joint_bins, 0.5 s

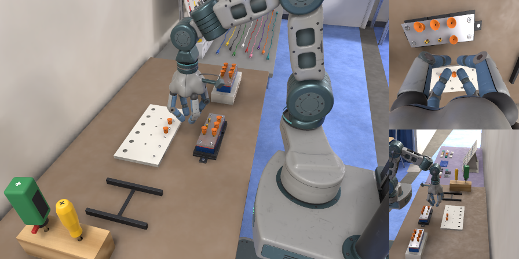R joints 75 -80 8 115 0 57 -37, 432 -137 110, 0 0 -100, 75 66 0, 24, tips 0 -22 157, 21 0 157, 0 22 157, -22 0 158. Torso joints 581. Base. Camera 164 562 654, 26 -73 -63, -94 -33 -1

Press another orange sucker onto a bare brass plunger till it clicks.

113 149 186 74 128 125 110 39 128 128 128 128 128 128 128 128 128 128 128 128 128 128 128 128
